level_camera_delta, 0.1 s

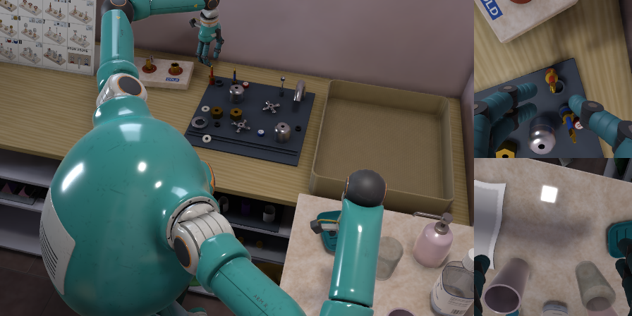R 235 932 583, 0 100 0, -1 0 100, 126, tips 0 -75 146, 12 74 147, -12 74 147. L -77 1064 1477, 1 100 5, 61 -5 79, 32, tips 0 25 145, 12 -24 146, -12 -24 147. Base. Camera 1187, 1 73 68, 100 -1 0

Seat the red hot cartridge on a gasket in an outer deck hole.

R500500500t500500500i500500500m500500500 L501509501500500500501t500500500i500500500m500499500 B500500500
